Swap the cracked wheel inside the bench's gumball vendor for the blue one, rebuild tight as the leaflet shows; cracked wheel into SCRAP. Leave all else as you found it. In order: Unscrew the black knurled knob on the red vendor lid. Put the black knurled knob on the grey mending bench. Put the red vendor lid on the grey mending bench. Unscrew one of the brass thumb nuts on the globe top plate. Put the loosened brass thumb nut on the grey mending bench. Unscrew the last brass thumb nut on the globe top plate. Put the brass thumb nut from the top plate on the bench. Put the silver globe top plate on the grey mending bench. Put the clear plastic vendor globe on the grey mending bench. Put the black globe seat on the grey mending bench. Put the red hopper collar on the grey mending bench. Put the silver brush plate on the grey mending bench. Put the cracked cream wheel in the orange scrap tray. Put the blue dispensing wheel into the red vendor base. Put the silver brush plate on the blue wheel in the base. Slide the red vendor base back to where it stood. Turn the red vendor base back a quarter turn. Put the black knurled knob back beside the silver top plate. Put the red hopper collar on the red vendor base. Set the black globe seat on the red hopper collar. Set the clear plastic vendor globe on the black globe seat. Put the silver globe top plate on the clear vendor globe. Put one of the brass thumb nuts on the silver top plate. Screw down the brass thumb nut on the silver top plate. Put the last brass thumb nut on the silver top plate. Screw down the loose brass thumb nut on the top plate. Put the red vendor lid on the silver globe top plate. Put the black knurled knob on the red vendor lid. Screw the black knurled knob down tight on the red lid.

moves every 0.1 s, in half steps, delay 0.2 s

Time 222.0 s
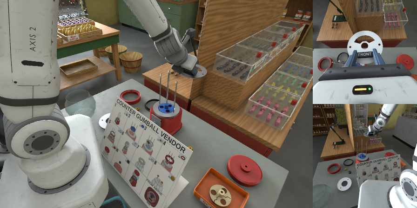C539 R532581416549569554574500433047e453477344

R446496517500504497500
R448498516502504499500
R450500516502506499500
R449504517500506500500
R448512516498504501500
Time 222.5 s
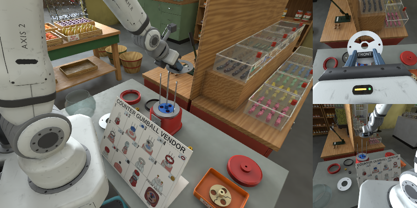C539 R517579422552567553572500430047e444474342

R464534510495502504500
R484552506494502508500
R497552505492500509500
R498538501494500505500
R500518497497500503500
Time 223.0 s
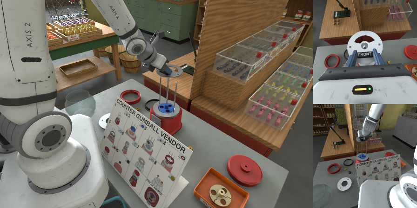C539 R508588425550571549570500428047e443475346

hold
R500500500
hold
hold
hold
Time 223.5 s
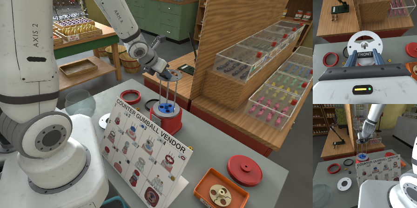C539 R508592425549573547570500428047e446476350

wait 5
R500504500
R500510500503500500500
R498512501
R498512501
R500512500
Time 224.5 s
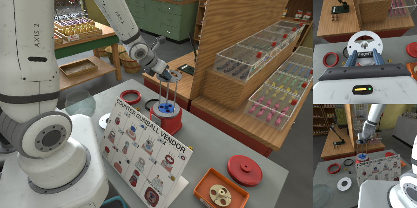C539 R508593425549573548570501428047e447477351

R499512498500498500500
hold
hold
hold
R500504497
